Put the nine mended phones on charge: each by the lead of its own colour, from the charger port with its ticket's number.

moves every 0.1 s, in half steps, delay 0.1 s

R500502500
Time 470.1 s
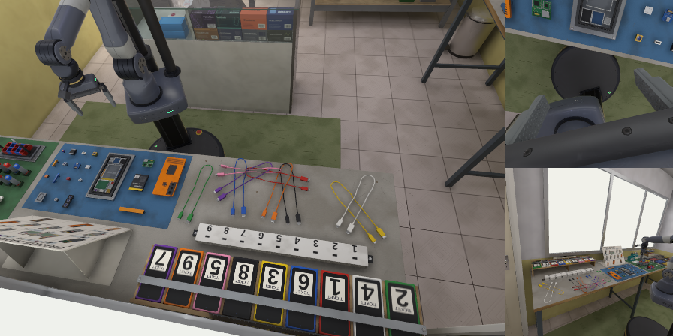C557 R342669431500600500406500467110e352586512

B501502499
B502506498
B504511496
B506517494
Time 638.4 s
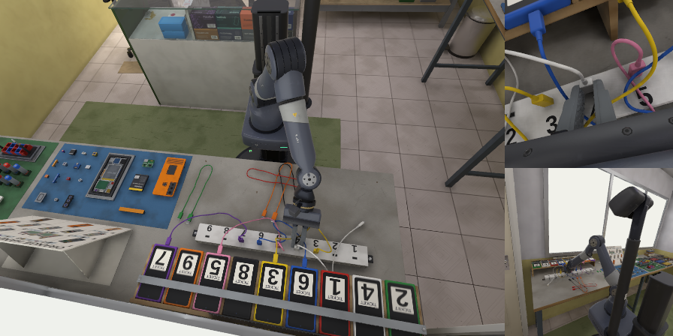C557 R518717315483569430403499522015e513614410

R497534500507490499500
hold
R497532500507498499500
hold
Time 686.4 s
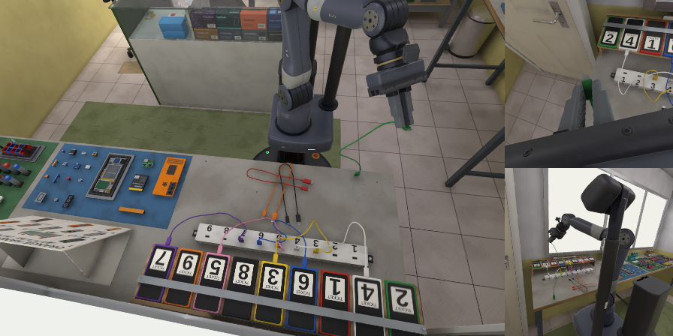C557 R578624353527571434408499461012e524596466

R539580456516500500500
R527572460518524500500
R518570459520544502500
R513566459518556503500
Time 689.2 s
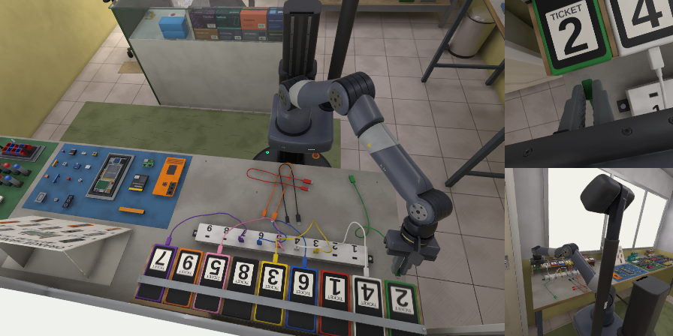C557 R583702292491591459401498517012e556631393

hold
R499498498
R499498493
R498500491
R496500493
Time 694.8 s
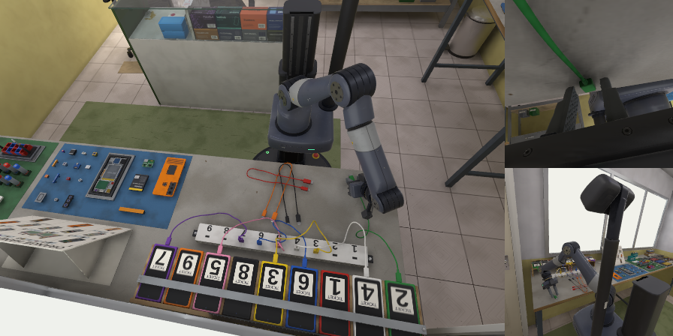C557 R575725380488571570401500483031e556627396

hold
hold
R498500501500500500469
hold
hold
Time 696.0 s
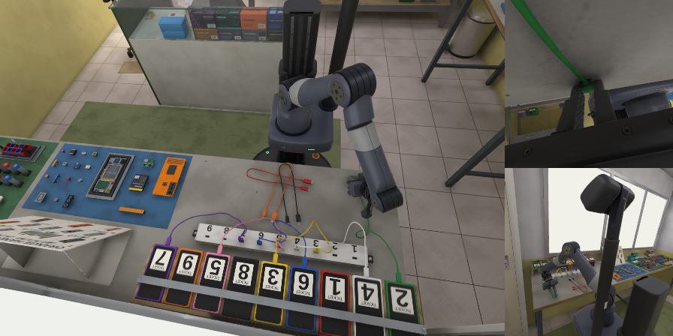C557 R575725380488571570401500483015e557627397

R493464495493498501500
R488448489481496502500
R482428478467492504500
R476414468453486505500
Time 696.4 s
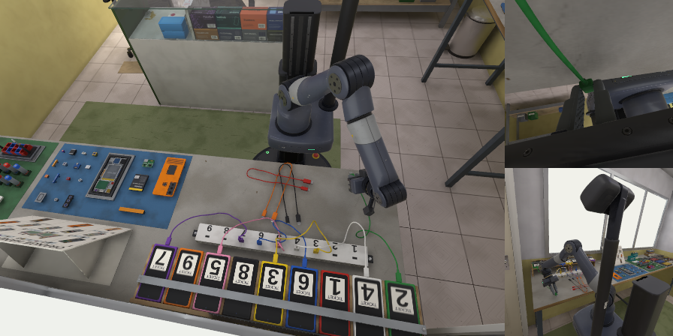C557 R574718379486575565402498482015e554621401

R466408453439484508500
R455408439431486510500
R447416422427490508500
R441424409424494505500
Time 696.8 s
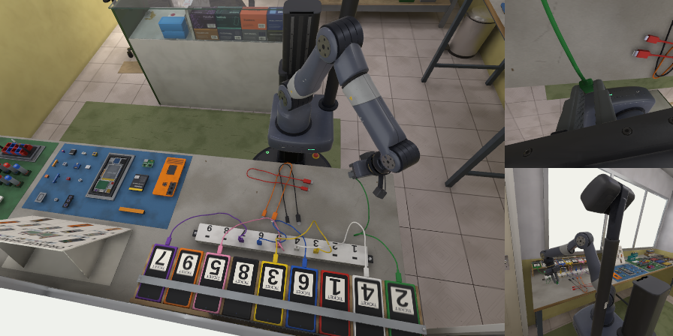C557 R567698368477594527404483476015e547606421

R438436399426498498500
R438446393429500496500
R446460387434504492500
R458476382439508488500
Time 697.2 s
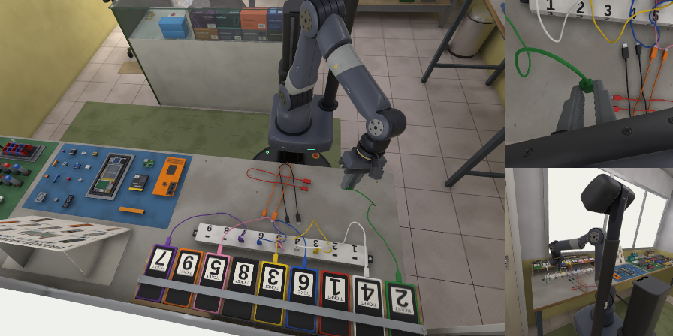C557 R555683347476594474405472486015e537599436

R475500378450514484500
R488522375459516479500
R497544392468516477500
R497558417475514479500
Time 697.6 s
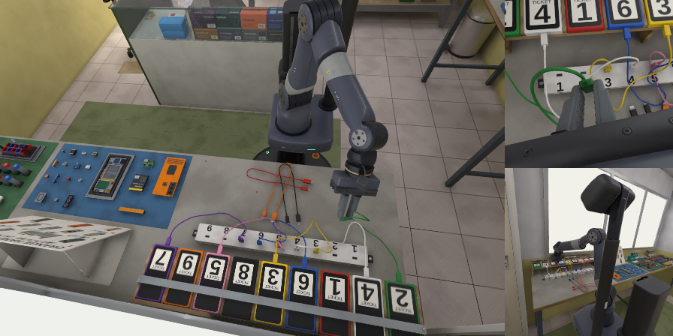C557 R549682321482580442402481504015e537601429

R497572448480510482500
R495584475487508487500
R495588497492506491500
R492584506495504494500
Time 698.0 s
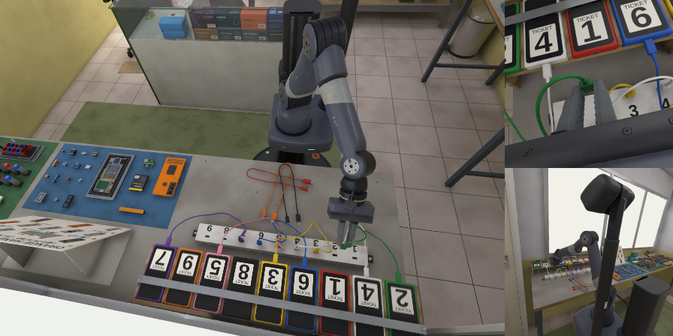C557 R548695308487572432401495514015e538607417

R493568511496502495500
R495554509
R495534507
R497518505
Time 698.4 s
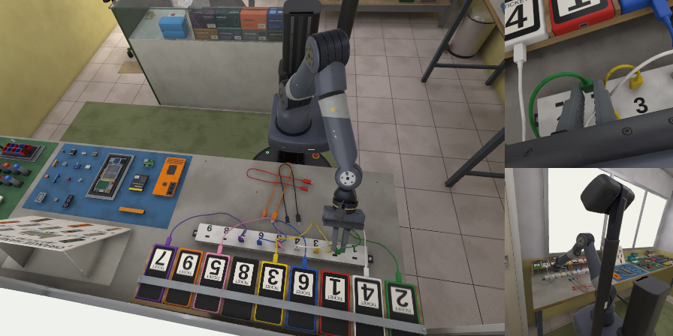C557 R547710309488571430401499516015e540611410

R497508505499500498500
hold
hold
hold
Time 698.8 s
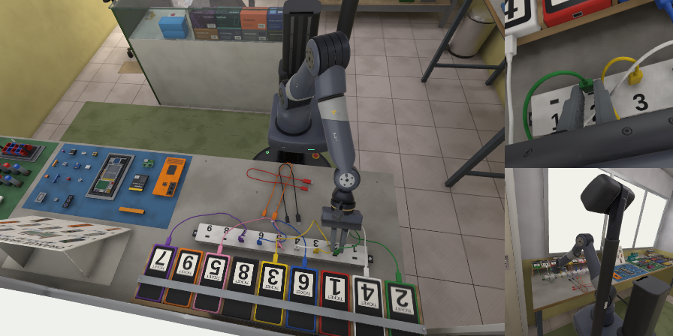C557 R547713310489570430401500516015e540611409

R500506500
R500510500
R500510500
R498508501
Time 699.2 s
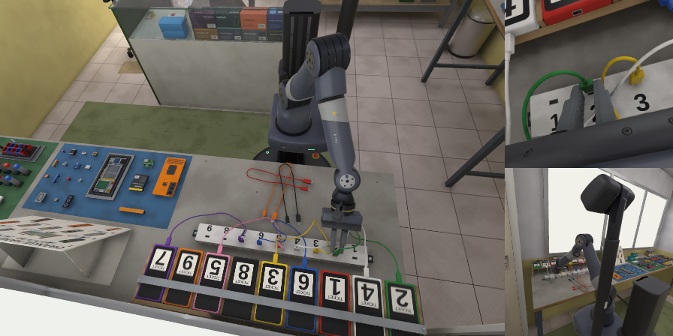C557 R547714310489571430401500516015e540612409

R498510501
R498514501
R498518501
R497526500
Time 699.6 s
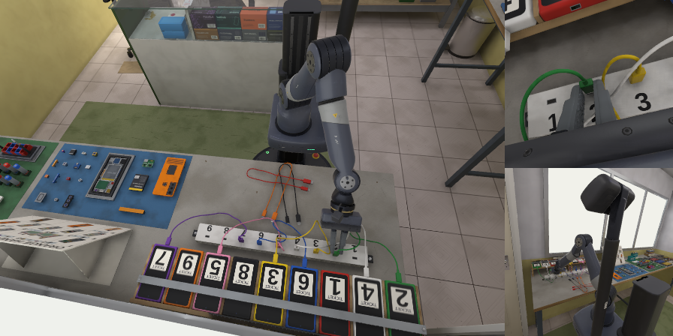C557 R547715310489570430401500516015e540613408

R499528498
R497528497
hold
hold
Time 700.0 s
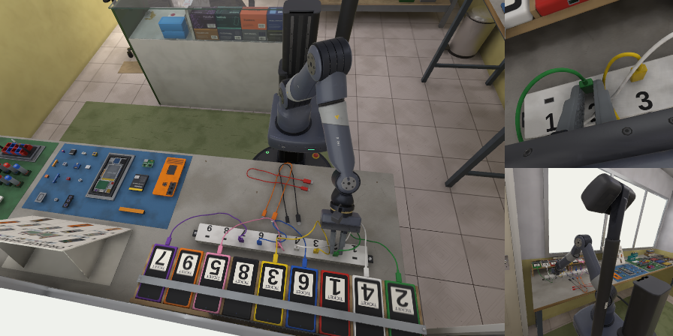C557 R547717310488569429401500516015e541614406

R497512500
R498502501
R498500501
R498498501
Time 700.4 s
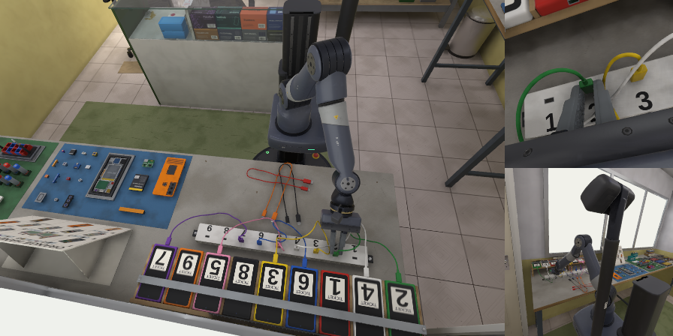C557 R547717310489570430401500516015e541613407

hold
hold
hold
R498500501500500500513
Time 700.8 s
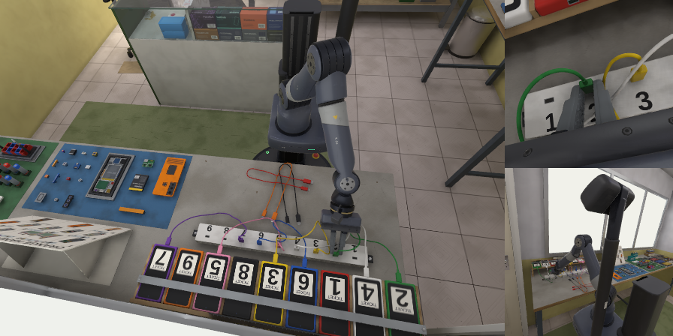C557 R547717310489571430401500516015e540613407

hold
hold
hold
R498502504
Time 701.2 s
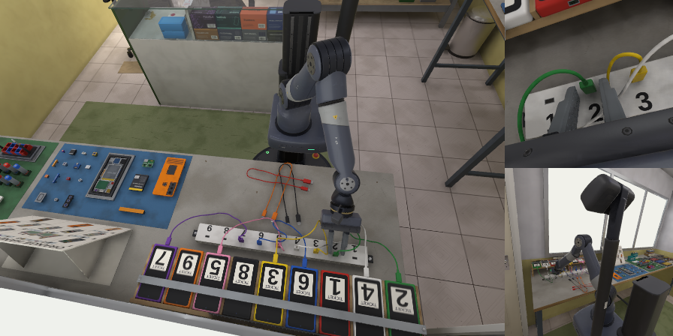C557 R547717310489571430401499516028e540613407

R499500506
R500494510502500499500
R501488517506500498500
R502480524509500498500
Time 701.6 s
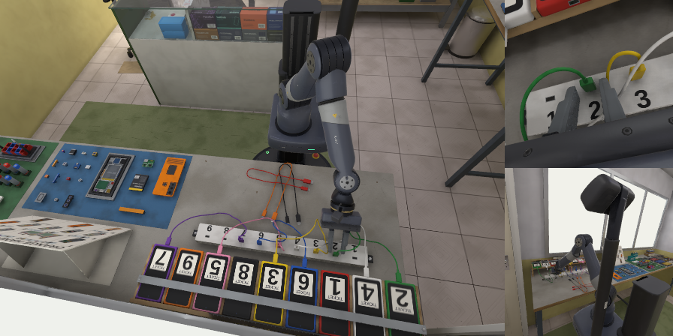C557 R547716311489572431401500516028e540613408

R503470532512500498500
R503460539514502499500
R504448540519502498500
R504440540523500497500
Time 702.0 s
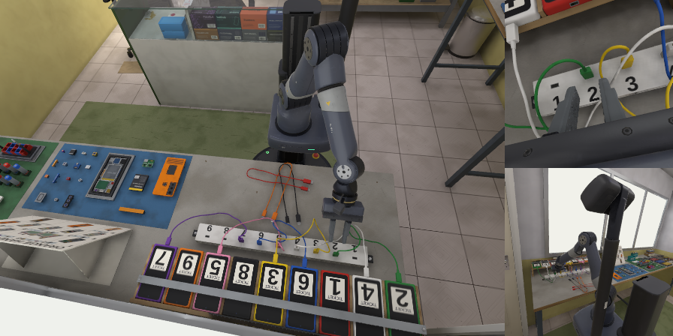C557 R548708318489578438401499517028e539608415

R504434536526496497500
R500432531529492497500
R494442536527482498500
R487458544524470501500
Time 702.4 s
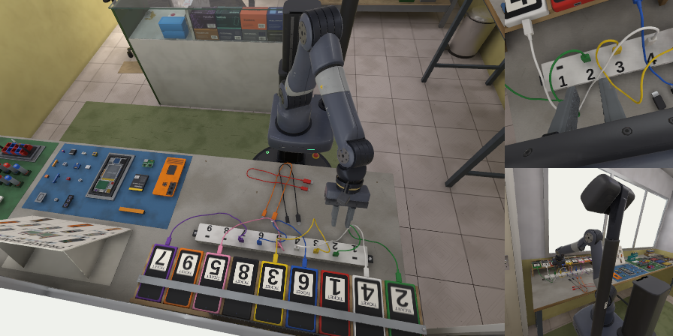C557 R549693325493589454401499512028e536603425

R479476553519458505500
R474492560515448506503
R472500567514440504500
R470500568511438504500
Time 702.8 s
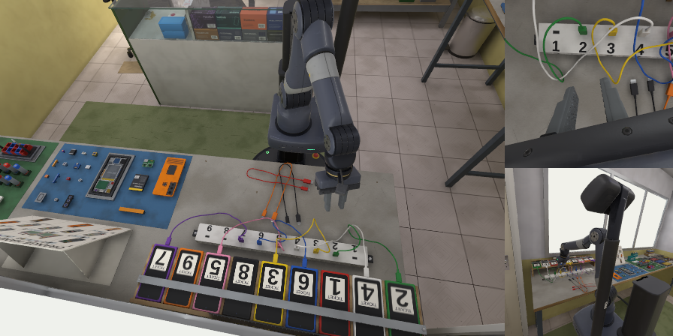C557 R544689337504594467403496478031e532600432

R469502569508440504500
R469502569507440502500
R467502571504438499500
R467504571503440497500
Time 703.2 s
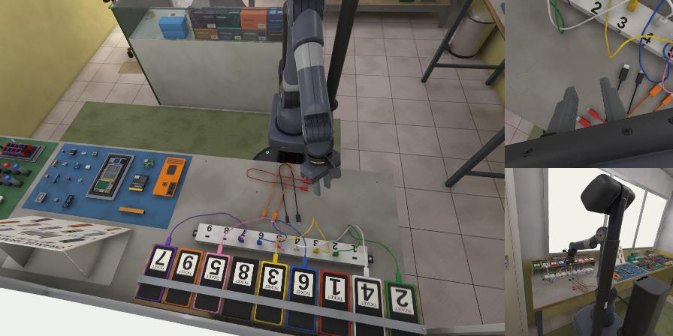C557 R538688352516596477422497437031e528597442

R469512567502444496500
R474526560501448494500
R478548549499458496500
R482568535497468497500
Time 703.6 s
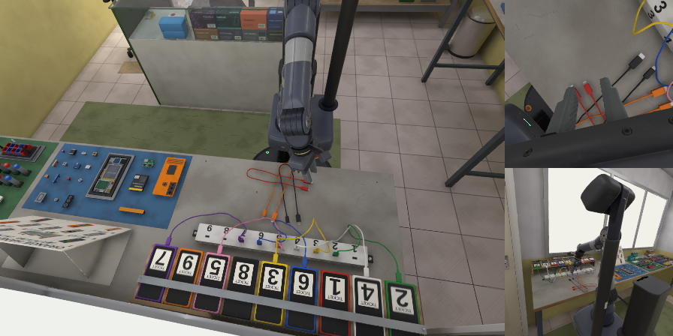C557 R532692366527595486454500411031e526596448

R488586523499476498500
R491596518499482498500
R493590514500486497500
R495578512499488498500
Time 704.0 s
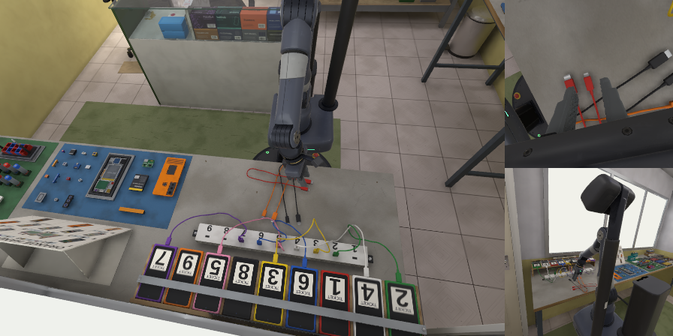C557 R529711371532594490469500405031e524598440

R495556509499492498500
R498534507500494500500
R498518504
hold
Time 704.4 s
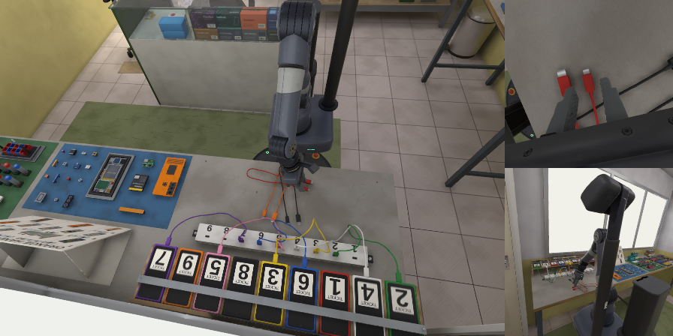C557 R529721373533594492475501403031e521601430

hold
hold
R501504502500504500496
R503510500500508500492
R504516499500508500500
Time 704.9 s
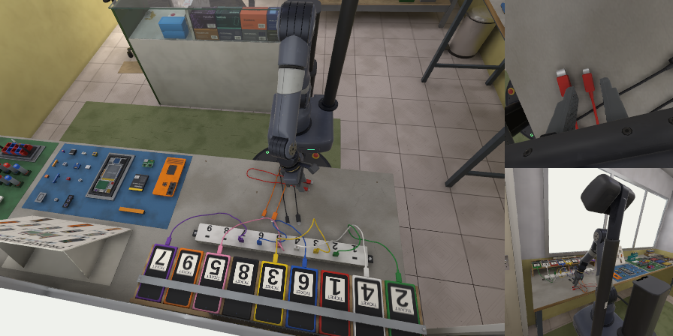C557 R529722373533594492474500403029e521601429

R506520498500506500500
R506518498499504498500
R504514499
hold
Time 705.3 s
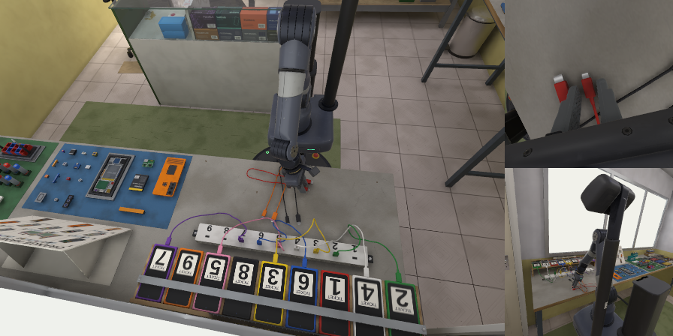C557 R530725372532594490470500405023e521602427

hold
R498502501500500500477
hold
hold
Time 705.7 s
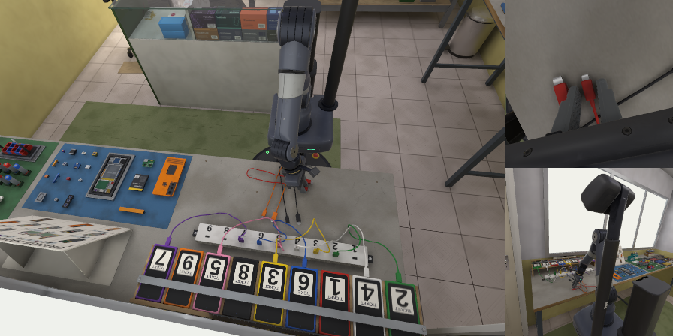C557 R530726372533594490469500405021e521602426

hold
hold
hold
R498496501
R498486501
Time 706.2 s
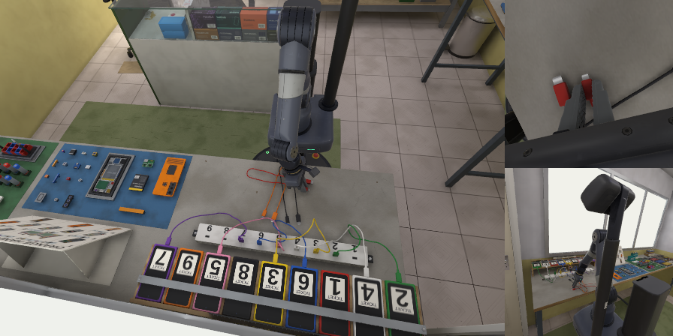C557 R530726372533594490469500405012e521602426

R500468503
R499450506499498498500
R499428508499498496500
R499408511499498493500
